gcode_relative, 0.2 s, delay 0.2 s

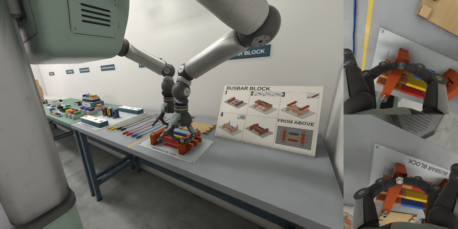R 382 -82 61, -1 4 -100, -41 91 4, 13, tips 0 -18 129, 23 102 129, 0 12 130, -23 102 129. L 521 97 59, -1 5 -100, 32 -95 -5, 12, tips 0 17 128, 23 -100 131, 0 -13 130, -23 -97 134. Base. Camera -135 -450 387, 75 60 -29, 61 -79 -7

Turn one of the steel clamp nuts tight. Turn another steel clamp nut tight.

T1 G91 G1 X-0.1 Y0.2 Z0.8 A0.0 B0.0 C-7.0 S0.0
T1 M100 (thumb) 0.0 1.9 -0.4
T1 M100 (index) 0.0 -3.1 2.5
T1 M100 (middle) 0.0 -1.8 -1.5
T1 M100 (ring) 0.0 -3.5 3.0
T2 G91 G1 X0.0 Y0.0 Z0.0 A-0.1 B0.1 C-7.2 S0.0
T2 M100 (index) 0.0 5.4 3.0
T2 M100 (middle) 0.0 0.9 -1.0
T2 M100 (ring) 0.0 5.3 2.3
